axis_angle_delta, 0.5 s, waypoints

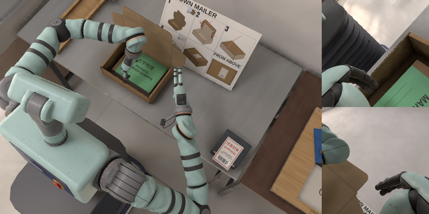R 484 -155 237, 67 53 -53, 42 32 85, 81, tips 13 -10 103, 18 89 104, 3 90 105. L 479 70 104, 30 0 -95, 95 0 30, 61, tips 13 -3 105, 18 -76 105, 3 -76 105. Base. Camera 51 -390 1318, 27 20 -94, 57 -82 -1

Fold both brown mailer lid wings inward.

right position: 0.0 0.0 0.0; rotation: -0.83 0.53 -0.18 0.1; index: 0.0 0.0 0.0
left position: 0.1 0.4 1.9; rotation: -0.01 -1.00 0.00 2.6; gripper: 6.0; thumb: 0.0 0.0 0.0; index: 0.0 0.0 0.0; middle: 0.0 0.0 0.0
base: 0.0 0.0 0.0
